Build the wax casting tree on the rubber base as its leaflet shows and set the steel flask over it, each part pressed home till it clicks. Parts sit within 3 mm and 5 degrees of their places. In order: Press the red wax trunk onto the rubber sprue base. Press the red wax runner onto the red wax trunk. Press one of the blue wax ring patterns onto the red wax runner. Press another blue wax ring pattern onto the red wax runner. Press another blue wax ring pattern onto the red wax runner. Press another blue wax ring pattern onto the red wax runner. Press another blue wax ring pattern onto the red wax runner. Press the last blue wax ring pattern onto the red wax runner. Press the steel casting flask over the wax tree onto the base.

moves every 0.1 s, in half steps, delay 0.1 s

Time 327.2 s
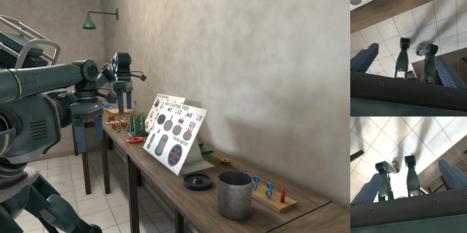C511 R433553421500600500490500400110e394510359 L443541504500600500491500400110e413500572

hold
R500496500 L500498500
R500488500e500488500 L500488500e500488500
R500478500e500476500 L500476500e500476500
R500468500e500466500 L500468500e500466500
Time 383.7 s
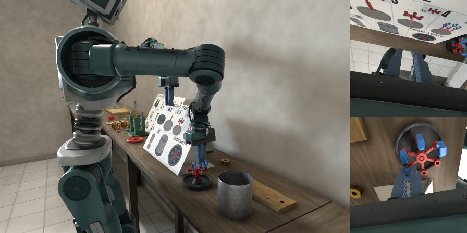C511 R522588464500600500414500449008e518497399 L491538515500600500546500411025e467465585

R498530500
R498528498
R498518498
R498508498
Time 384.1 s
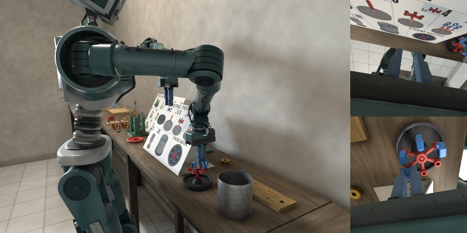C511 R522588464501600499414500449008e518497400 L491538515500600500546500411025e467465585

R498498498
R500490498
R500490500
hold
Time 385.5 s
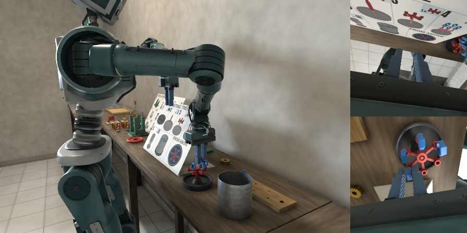C511 R522588464500600500414501449015e518497398 L491538515500600500546500411025e467465585

R502446498e501462494
R511422496
R522418492498502502505
R550438480
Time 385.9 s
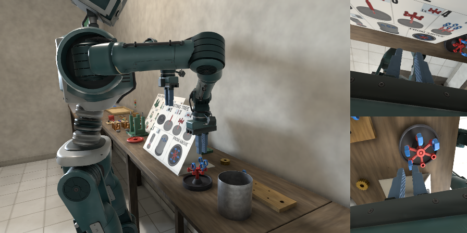C511 R523575463501600500414501449015e518490396 L491538515500600500546500411025e467466585

R576472470500504502500
R589502467502506500500
R591520467500506500500
R589534467500506500500
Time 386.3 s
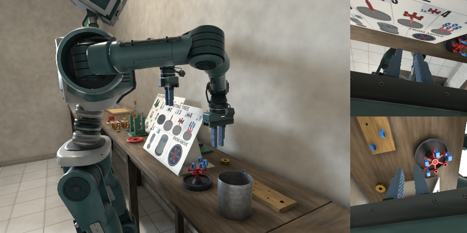C511 R539570457500600500412500452020e516487392 L491538515500600500546500411025e467466585

R585542468
R570560473500504500500
R552574483
R528572491
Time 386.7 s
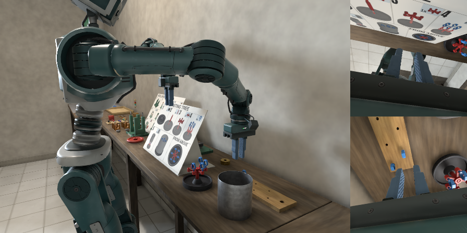C511 R556581450499600500411499455020e517494394 L491538515500600500546500411025e467466585

R511558498e501526520
R502532500e500512512
R500512500500500498500
R500502500
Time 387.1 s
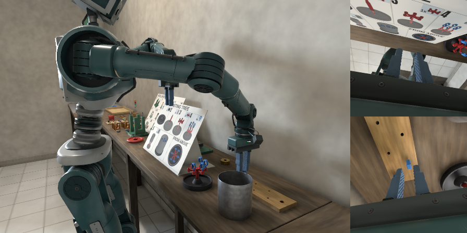C511 R558591450499600500411499455020e517501398 L491538515500600500546500411025e467465585

hold
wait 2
R500520500
R498540500
R498548502
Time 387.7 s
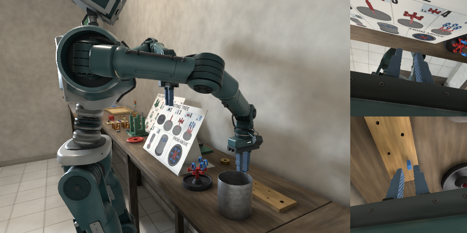C511 R558593450500600500411500455020e517502399 L491538515500600500546500411025e467465585

R500542502
R500526500
hold
R500500500
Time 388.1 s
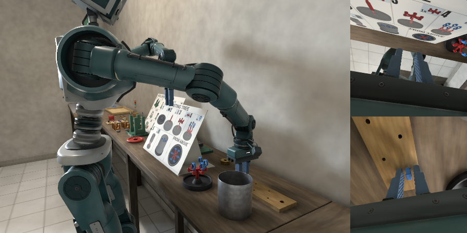C511 R558601450500600500411500455020e517508401 L491538515500600500546500411025e467465585

R500500500500500500480
hold
hold
hold
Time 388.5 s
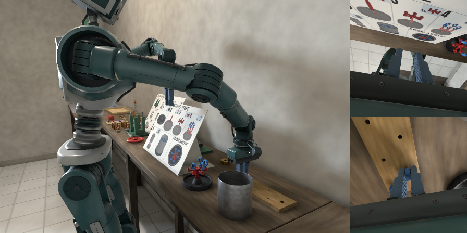C511 R558601450500600500411500455008e517508401 L491538515500600500546500411025e467465585

hold
hold
R500472500
R496442501
R484420501
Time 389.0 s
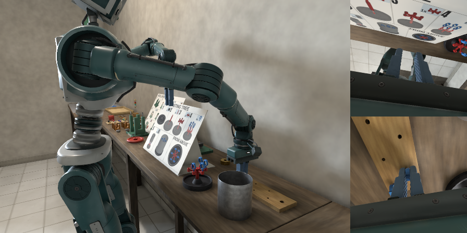C511 R558599450500600500411500455008e517506401 L491538515500600500546500411025e467465585

R465416504500498500500
R442424506
R421442509500496500500
R409460511e494460475 Le500502500
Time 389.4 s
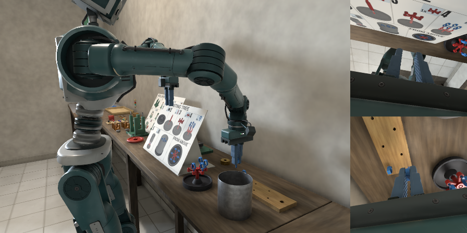C511 R551582451501600500411501454008e516495392 L491538515500600500546500411025e467465585

R405470512498496502500
R403474512498496502500
R402476514500496502500
R400478513500496502500
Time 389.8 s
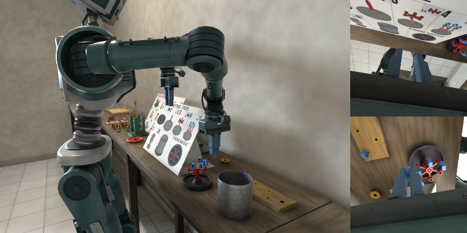C511 R530574453501600500413501451008e515488388 L491538515500600500546500411025e467465585

R407482512500496500500
R432506509
R462530506500498502500
R483528503
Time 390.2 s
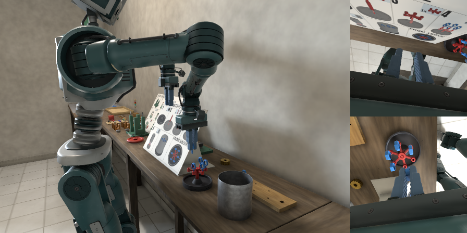C511 R511572456501600500414501449008e515486388 L491538515500600500546500411025e467465585

hold
hold
hold
R502526500
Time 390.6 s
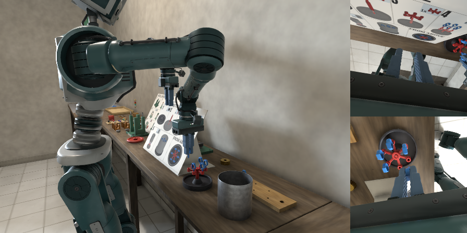C511 R509575456500600500414500449008e516489389 L491538515500600500546500411025e467465585

R502550500e504522511
R502552500
R500542500
R500534500
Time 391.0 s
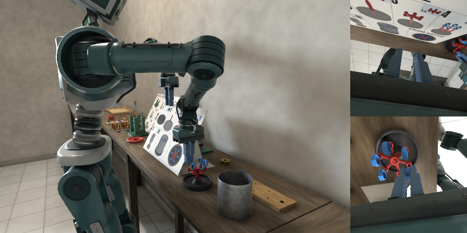C511 R510584457500600500414500449008e516493391 L491538515500600500546500411025e467465585

R500530500
R500528500
R502532498
R502532498
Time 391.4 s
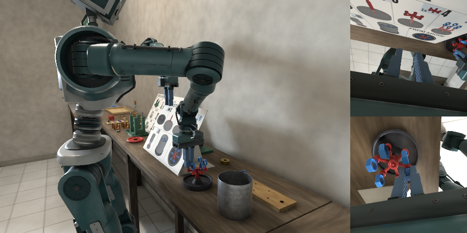C511 R509588457500600500414500449008e516496393 L491538515501600500546500411025e467465585

R505528497
R505518497
R505508495
R505498497
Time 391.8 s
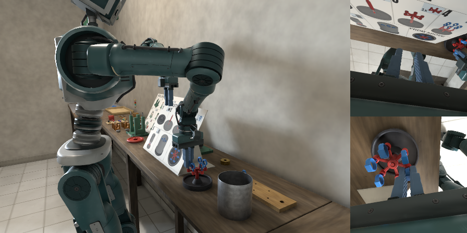C511 R509588457500600500414500449008e516496393 L491538515500600500546500411025e467466585

R505490497
R502490498
hold
hold
